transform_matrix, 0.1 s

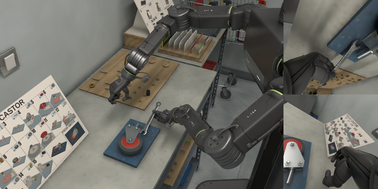R 625 -82 141, 0 0 -100, 90 43 0, 15, tips 14 20 91, 14 59 91, 5 36 62, -9 34 56, -18 33 50. L 472 -98 66, 74 -67 0, 23 25 94, 1, tips 12 -35 104, 20 -48 105, 6 -47 105, -9 -36 47, -18 -35 43. Base. Camera 580 904 938, -4 -79 -61, -100 5 0
right matrix: -0.431 0.902 0.001 0.625 0.902 0.431 0.000 -0.082 -0.001 0.001 -1.000 0.141; gripper: 0.015; thumb: 0.014 0.020 0.091; index: 0.014 0.059 0.091; middle: 0.005 0.036 0.062; ring: -0.009 0.034 0.056; little: -0.018 0.033 0.050
left matrix: 0.633 0.227 0.740 0.472 0.696 0.251 -0.673 -0.098 -0.339 0.941 0.001 0.066; gripper: 0.001; thumb: 0.012 -0.035 0.104; index: 0.020 -0.048 0.105; middle: 0.006 -0.047 0.105; ring: -0.009 -0.036 0.047; little: -0.018 -0.035 0.043
base: 0.000 0.000 0.000

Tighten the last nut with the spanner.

right matrix: -0.431 0.902 0.001 0.625 0.902 0.431 0.000 -0.082 0.000 0.001 -1.000 0.141; thumb: 0.013 0.020 0.090; index: 0.014 0.059 0.092; ring: -0.009 0.034 0.055
left matrix: 0.680 0.245 0.691 0.473 0.650 0.234 -0.723 -0.097 -0.339 0.941 0.000 0.064; thumb: 0.012 -0.041 0.102; index: 0.019 -0.045 0.104; middle: 0.005 -0.044 0.104; ring: -0.009 -0.035 0.047; little: -0.018 -0.034 0.044
